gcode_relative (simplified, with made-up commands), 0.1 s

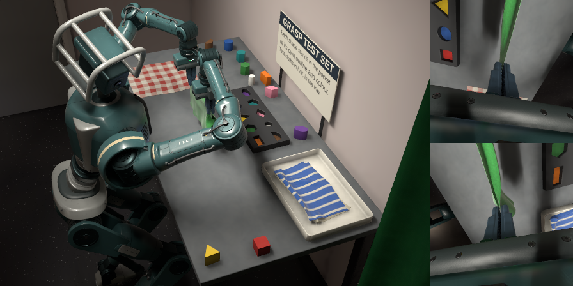R 377 -12 205, 3 0 -100, 100 -2 3, 3. L 372 182 203, 5 0 -100, -100 -1 -5, 3. Base. Camera -80 -1303 1247, 26 71 -66, 94 -34 0

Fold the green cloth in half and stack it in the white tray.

T1 G91 G1 X0.0 Y0.0 Z0.0 A0.0 B0.0 C0.0 S5.0
T2 G91 G1 X0.0 Y0.0 Z0.0 A0.0 B0.0 C0.0 S5.4
M100 (base) 0.0 -17.2 0.0
